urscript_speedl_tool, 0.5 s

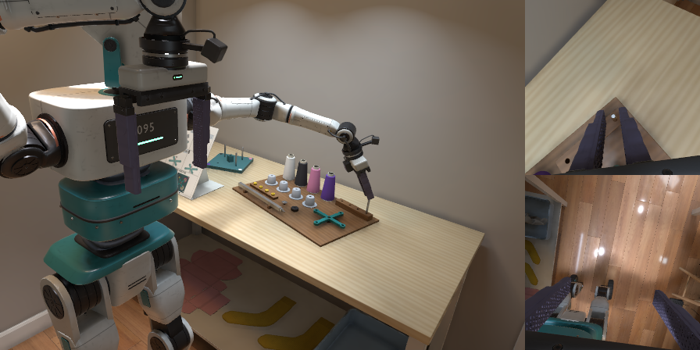R -134 243 568, 0 100 0, -58 0 -81, 128. L 428 589 1274, 46 89 4, 9 0 -100, 22. Base. Camera 701, 2 39 92, 100 -6 0

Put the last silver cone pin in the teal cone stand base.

speedl(in_tool([0.000, 0.000, 0.000, 0.00, 0.00, 0.00]), a=5) # right
rq_move(0) # right
speedl(in_tool([-0.006, 0.002, 0.018, 0.01, 0.02, -0.01]), a=5) # left
rq_move(212) # left
set_base([0.000, 0.000, 0.000])
